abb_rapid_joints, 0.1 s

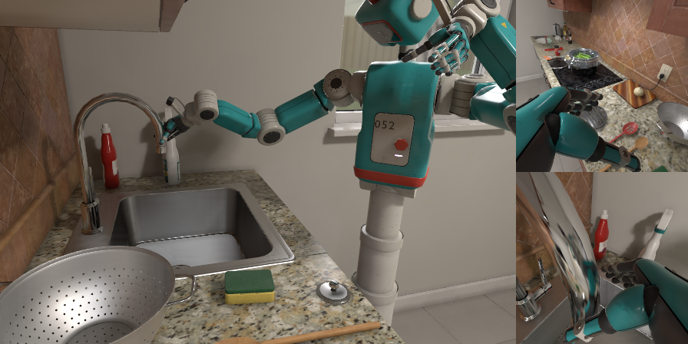R joints 22 52 18 79 -5 -83 111, 306 -546 407, 57 -42 -71, -60 -80 0, 63, tips 10 -8 81, 14 69 82, 3 70 83, -8 70 80, -19 69 68. L joints 83 29 -32 122 49 -109 115, 360 59 617, 46 -69 -56, -82 -57 4, 63, tips 10 8 81, 14 -69 82, 3 -70 83, -8 -70 80, -19 -69 68. Torso joints 531. Camera 951 111 612, -83 -46 -31, -49 87 2
T_ROB_R: MoveAbsJ [22.1,52.0,18.5,78.5,-5.4,-83.3,110.9], vmax, fine, tool0;
T_ROB_R: g_MoveTo 63.4;
T_ROB_R: Set_thumb [9.8,-7.8,81.3];
T_ROB_R: Set_index [13.9,69.5,82.1];
T_ROB_R: Set_middle [2.6,69.9,82.7];
T_ROB_R: Set_ring [-8.3,70.1,80.3];
T_ROB_R: Set_little [-18.6,68.7,67.6];
T_ROB_L: MoveAbsJ [83.0,29.4,-32.4,122.4,48.8,-109.0,114.8], vmax, fine, tool0;
T_ROB_L: g_MoveTo 63.4;
T_ROB_L: Set_thumb [9.9,7.6,81.3];
T_ROB_L: Set_index [13.9,-69.4,82.1];
T_ROB_L: Set_middle [2.6,-69.7,82.7];
T_ROB_L: Set_ring [-8.3,-70.2,80.2];
T_ROB_L: Set_little [-18.6,-68.6,67.6];
Set_torso [530.7];

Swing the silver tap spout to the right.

T_ROB_R: MoveAbsJ [20.0,55.2,23.3,71.9,-2.3,-76.2,107.5], vmax, fine, tool0;
T_ROB_R: Set_thumb [9.8,-7.6,81.3];
T_ROB_L: MoveAbsJ [83.1,29.3,-32.4,122.5,48.9,-109.2,115.0], vmax, fine, tool0;
